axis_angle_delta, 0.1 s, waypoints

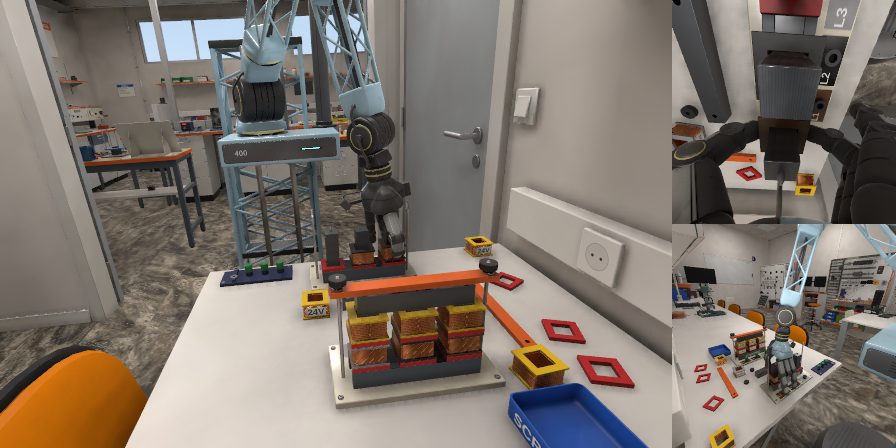R 454 322 77, 0 17 -99, -100 -3 -1, 50, tips 0 -39 165, 30 94 176, 0 35 165, -30 106 171. Camera 1231 133 430, -94 7 -34, 9 99 -6

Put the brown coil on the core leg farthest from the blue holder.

position: 0.0 -0.1 -0.4; rotation: 0.95 0.03 -0.32 0.5; gripper: 3.6; thumb: 0.0 1.1 -0.3; index: 0.0 0.0 0.0; middle: 0.0 -1.5 -0.5; ring: 0.0 0.2 -0.1
